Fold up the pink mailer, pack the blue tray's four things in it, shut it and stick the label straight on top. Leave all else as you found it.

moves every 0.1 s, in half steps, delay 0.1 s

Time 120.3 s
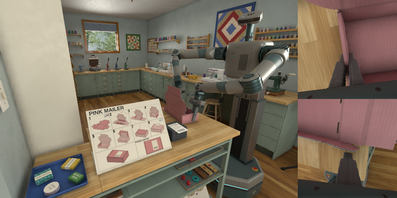C517 R576634590515591462467541585000e578518680 L584636520481598492463500593008e644549457

R434500458487500496500e499554488
R442498442487500496500e485542466
R458496426486500497500e480538454
R477496415484500497500e479534452
R502496414482500496500
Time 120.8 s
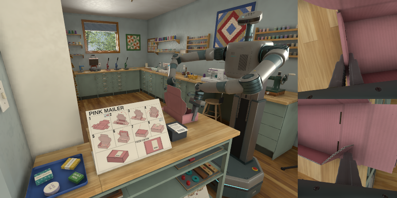C517 R565635581519586453468550580000e576527675 L584636520480598492461500592008e644549457

R523496418480502495500
R541498431482502496500
R549498446485502495500
R541498467
hold
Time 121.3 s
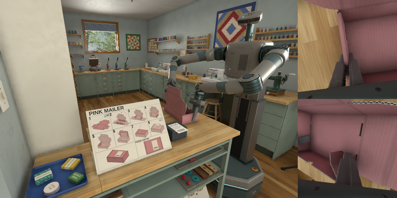C517 R570635567522580444471560574000e575532671 L584636520481598492463500593008e644549457

hold
hold
hold
R501496498501500503500
R489490495502500510500
